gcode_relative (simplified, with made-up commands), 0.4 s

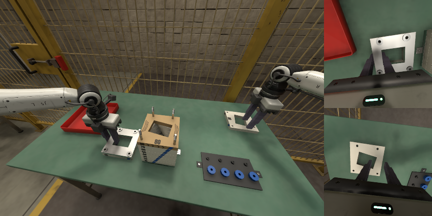R 534 -430 56, 0 0 -100, -98 19 0, 48. L 440 242 15, 0 0 -100, -14 -99 0, 30. Base. Head 1 41. Camera 155 2 473, 76 1 -65, 2 -100 0

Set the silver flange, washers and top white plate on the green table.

T2 G91 G1 X-0.4 Y0.0 Z-2.7 A0.0 B0.0 C0.0 S45.8
